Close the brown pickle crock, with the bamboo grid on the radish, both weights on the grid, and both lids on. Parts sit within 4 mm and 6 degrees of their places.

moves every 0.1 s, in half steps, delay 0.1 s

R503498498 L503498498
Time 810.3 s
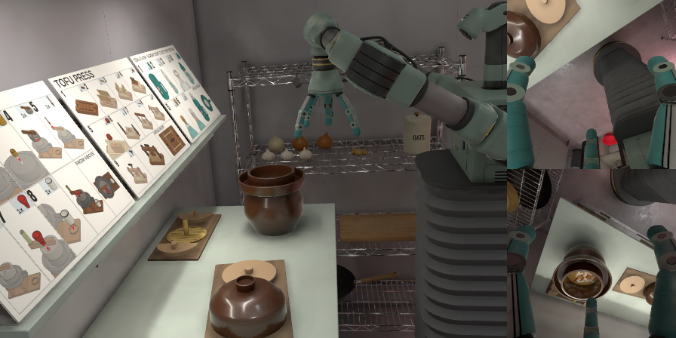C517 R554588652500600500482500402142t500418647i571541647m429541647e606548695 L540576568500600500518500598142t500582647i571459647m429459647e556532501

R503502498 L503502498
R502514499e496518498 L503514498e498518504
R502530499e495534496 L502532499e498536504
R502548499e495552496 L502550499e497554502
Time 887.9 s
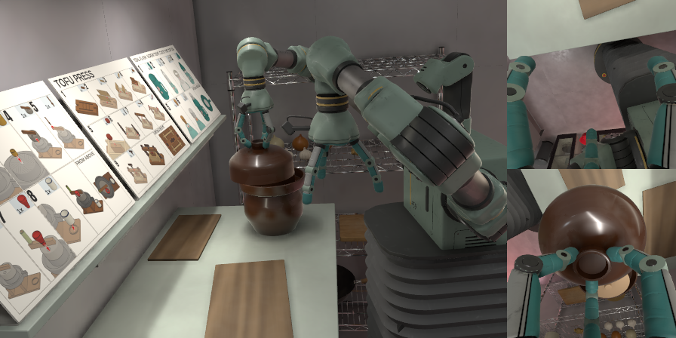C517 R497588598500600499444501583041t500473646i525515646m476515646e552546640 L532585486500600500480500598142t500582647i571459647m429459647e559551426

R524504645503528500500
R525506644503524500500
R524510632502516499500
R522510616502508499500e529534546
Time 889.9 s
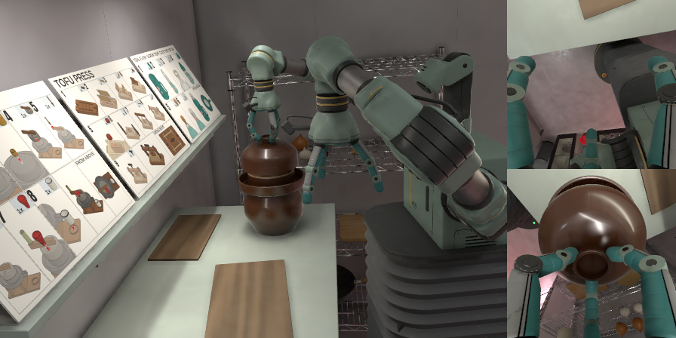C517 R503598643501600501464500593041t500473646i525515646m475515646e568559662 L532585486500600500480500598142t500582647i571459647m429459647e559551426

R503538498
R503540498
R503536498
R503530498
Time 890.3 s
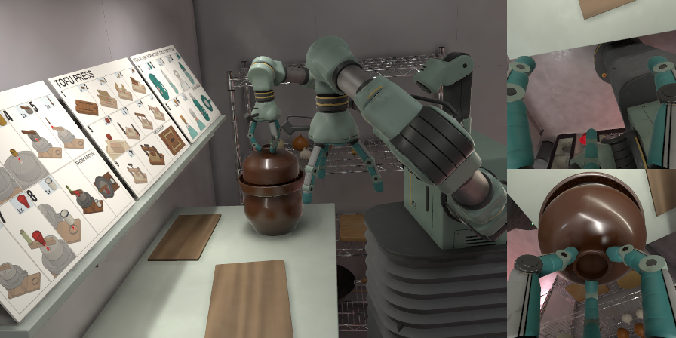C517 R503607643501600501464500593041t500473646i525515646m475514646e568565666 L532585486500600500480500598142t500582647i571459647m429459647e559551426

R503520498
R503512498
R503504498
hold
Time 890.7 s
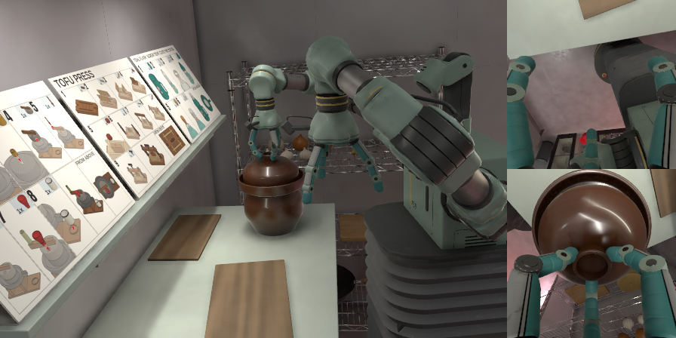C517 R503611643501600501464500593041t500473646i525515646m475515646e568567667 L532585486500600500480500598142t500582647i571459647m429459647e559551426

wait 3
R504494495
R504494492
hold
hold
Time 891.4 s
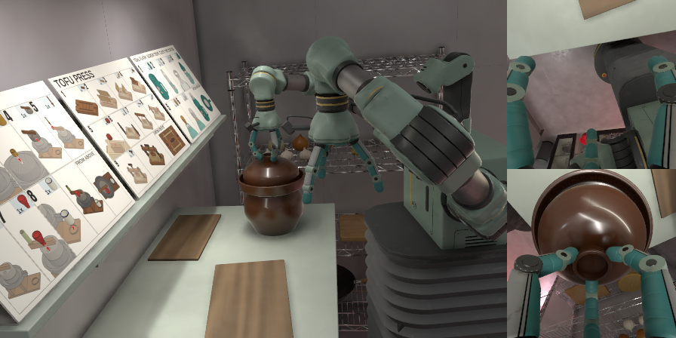C517 R504612643501600500464500593041t500473646i525515646m475515646e568567667 L532585486500600500480500598142t500582647i571459647m429459647e559551426

R502494496i469477479m531478480
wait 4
R503494500
hold
hold
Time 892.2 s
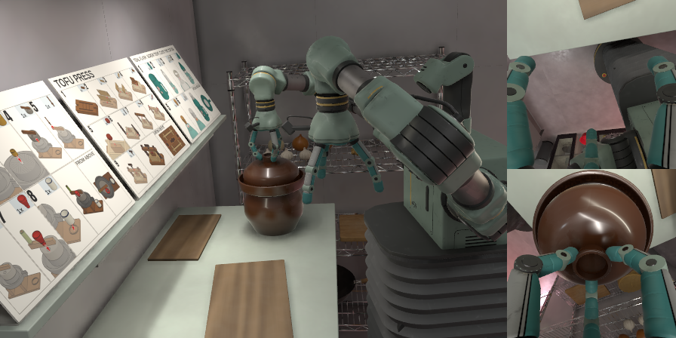C517 R504612642501600500464500593041t500472646i525514646m476514646e568567667 L532585486500600500480500598142t500582647i571459647m429459647e559551426

R503494500
hold
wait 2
R503498498t500522491i475483486m524483487
Rt500508498i491494497m509494497
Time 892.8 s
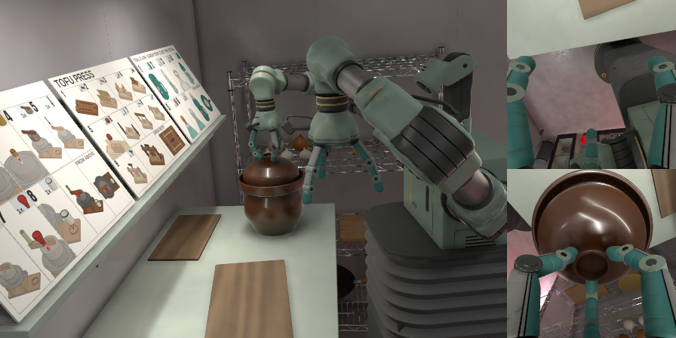C517 R504612643500600500464500593042t500472647i526515646m475515646e568567667 L532585486500600500480500598142t500582647i571459647m429459647e559551426

Rt500499500i501500500m499500500
Rt500498500i502501500m498501500
Rt500497500i502501500m498501500
Rt500496500i503501500m497501500
Rt500488500i510506500m490506500
Rt500482500i515509500m484509500
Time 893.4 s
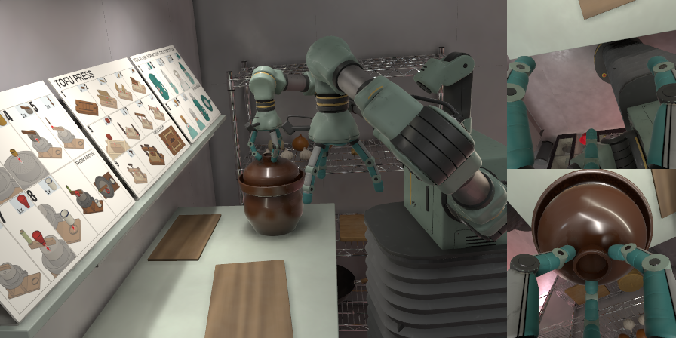C517 R504612643501600501464500593050t500467647i529517647m472516646e568567667 L532585486500600500480500598142t500582647i571459647m429459647e559551426

hold
hold
Rt500497500
hold
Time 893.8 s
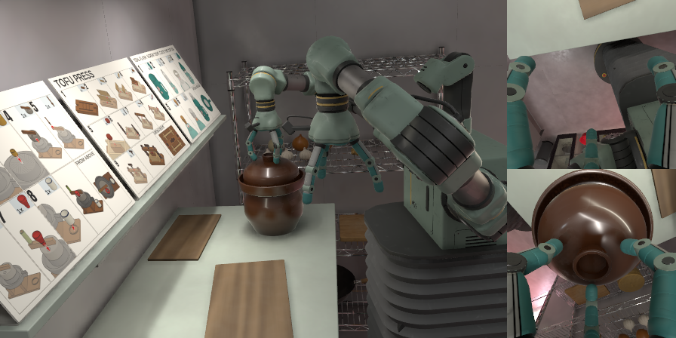C517 R504612643501600501464500593083t500450647i543525647m457525646e568567667 L532585486500600500480500598142t500582647i571459647m429459647e559551426

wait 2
R502494499
R503474498
R502450496
R503414488500498500500
R502390476
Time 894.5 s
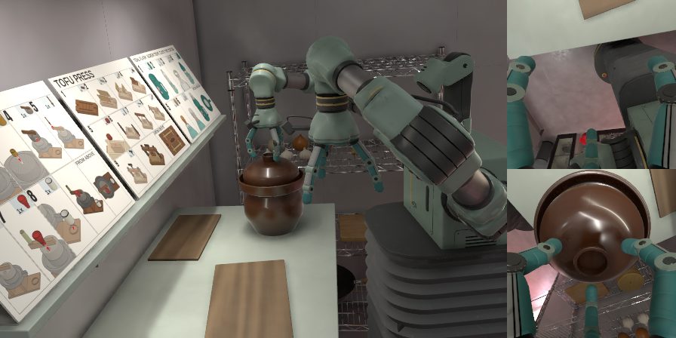C517 R504609643500600500464500593084t500450647i543525647m457525646e568565666 L532585486500600500480500598142t500582647i571459647m429459647e559551426

R504372455500496500500
R503374440500494500500
R504390439
R504412452500496500500
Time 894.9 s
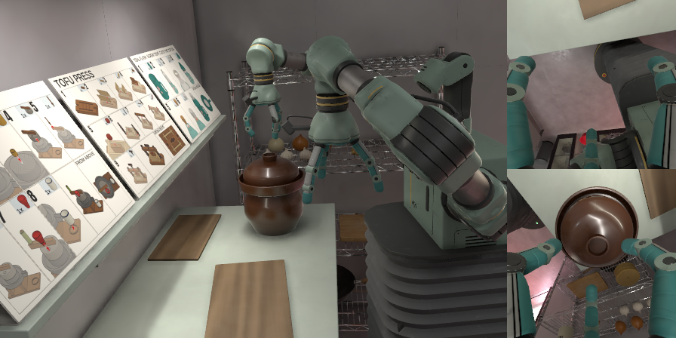C517 R504588636501600500462500592084t500450647i543525647m457525646e567552657 L532585486500600500480500598142t500582647i571459647m429459647e559551426

R504446472
hold
R503494498
hold
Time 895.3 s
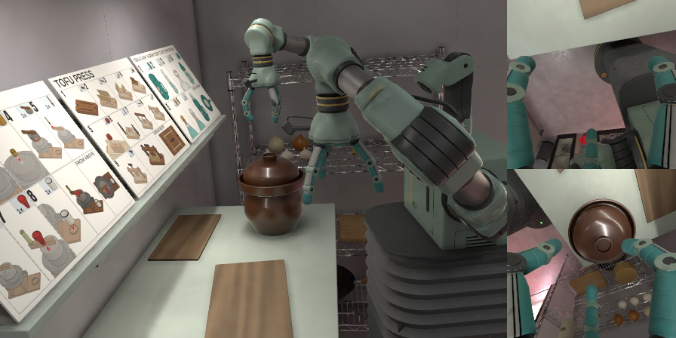C517 R504577630501600500460500592084t500450647i543525647m457525646e566544650 L532585486500600500480500598142t500582647i571459647m429459647e559551426

hold
hold
hold
hold
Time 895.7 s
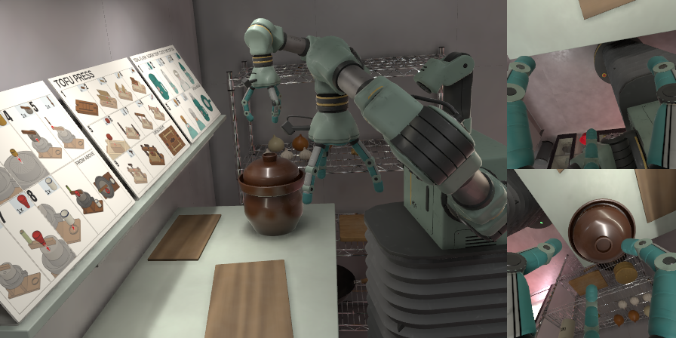C517 R504577630501600500460500592084t500450647i543525647m457525646e566544650 L532585486500600500480500598142t500582647i571459647m429459647e559551426

hold
hold
hold
hold
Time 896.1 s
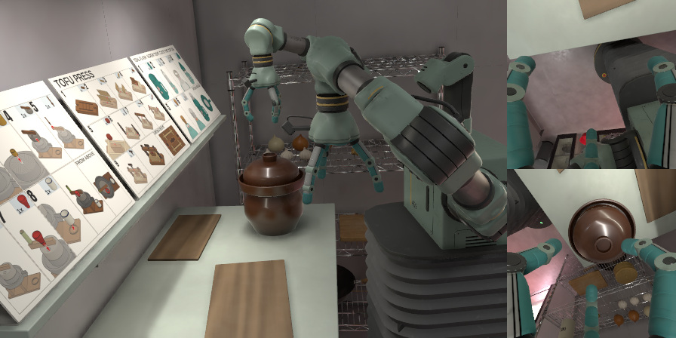C517 R504577630501600500460500592084t500450647i543525647m457525646e566544650 L532585486500600500480500598142t500582647i571459647m429459647e559551426

hold
hold
hold
hold
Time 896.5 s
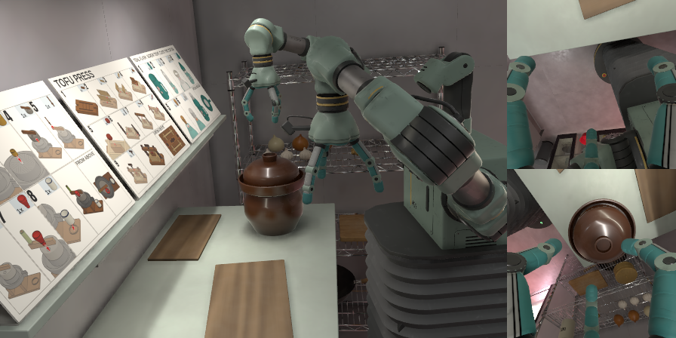C517 R504577630501600500460500592084t500450647i543525647m457525646e566544650 L532585486500600500480500598142t500582647i571459647m429459647e559551426

done
